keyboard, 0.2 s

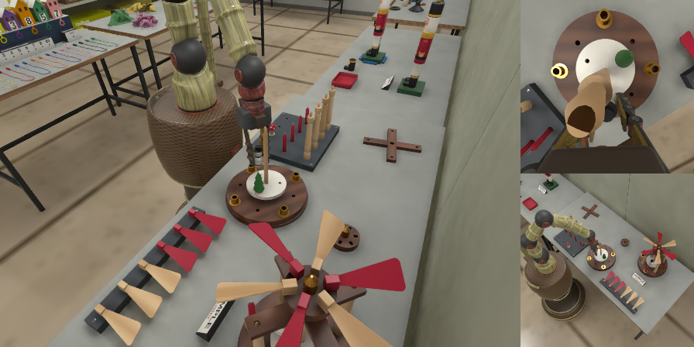R -24 608 765, 4 100 -8, -88 0 -47, 30. Base. Camera 726, -2 66 75, 100 3 0

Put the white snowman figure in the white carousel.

> d1 f10 x30
